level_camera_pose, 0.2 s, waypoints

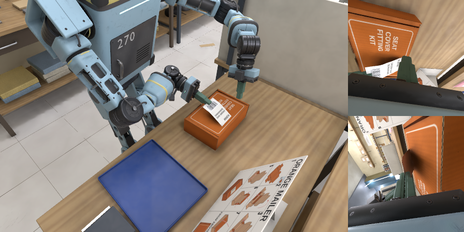R 147 674 718, 77 24 -59, -18 97 16, 0. L 279 647 732, -3 94 -34, 76 -20 -62, 0. Base. Camera 1582, 0 73 69, 100 0 0
R537669430577524441482597516000 L570662433497594466576480438000 B500500500

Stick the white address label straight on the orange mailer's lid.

R535674431577528442479596519000 L562664426497595470576483437001
